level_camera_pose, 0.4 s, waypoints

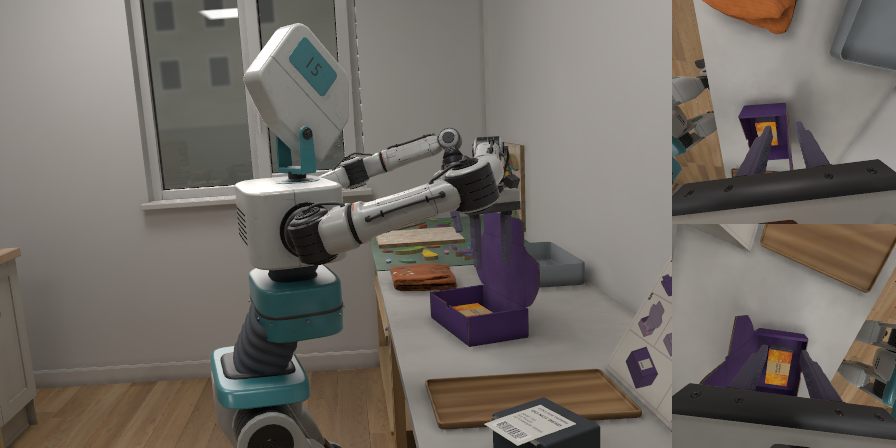R 341 358 1434, 1 100 1, -97 1 -22, 59. L 348 332 1739, 9 94 -34, 95 2 31, 44. Base. Camera 559, -1 17 99, 100 7 0
R585590608501600501403501478059 L587583685509594466595502531044 B500500500

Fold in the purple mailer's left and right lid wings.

R603581603501600500403501478044 L590584685510592462597499523044
